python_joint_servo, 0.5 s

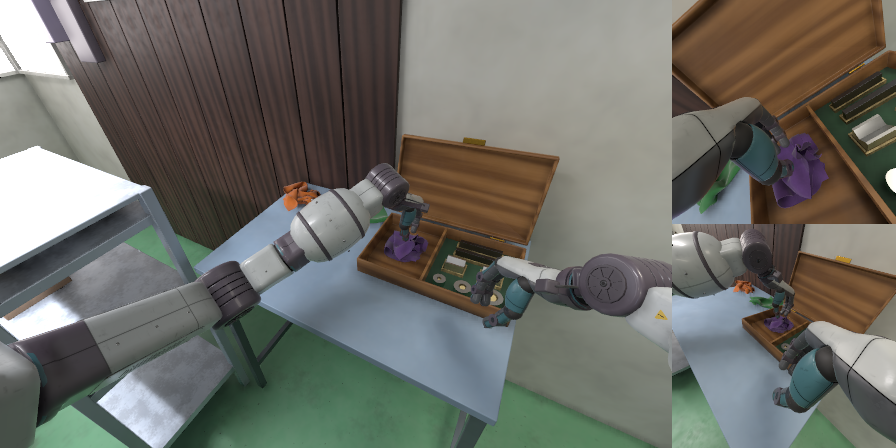R joints 125 62 -113 104 -70 36 -172, 710 -223 1013, -19 33 -93, 87 49 0, 34, tips 21 31 153, 30 85 154, 6 85 154. L joints 79 9 -38 66 19 -77 30, 962 31 932, 0 -1 -100, -100 1 0, 22, tips 21 -38 153, 29 -82 154, 6 -78 155. Torso joints 475. Base. Camera 239 -205 1554, 65 45 -61, 52 -85 -8
right.servo_j([2.178, 1.090, -1.976, 1.818, -1.222, 0.629, -3.006])
right.gripper.move(0.034)
right.move_thumb(0.021, 0.031, 0.153)
right.move_index(0.030, 0.085, 0.154)
right.move_middle(0.006, 0.085, 0.154)
left.servo_j([1.385, 0.151, -0.660, 1.157, 0.340, -1.338, 0.526])
left.gripper.move(0.022)
left.move_thumb(0.021, -0.038, 0.153)
left.move_index(0.029, -0.082, 0.154)
left.move_middle(0.006, -0.078, 0.155)
torso.move(0.475)
base.move(0.000, 0.000, 0.000)

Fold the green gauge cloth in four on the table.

left.servo_j([1.427, 0.176, -0.632, 1.147, 0.366, -1.362, 0.488])
left.gripper.move(0.043)
left.move_thumb(0.021, -0.025, 0.153)
left.move_index(0.029, -0.091, 0.154)
left.move_middle(0.006, -0.091, 0.155)
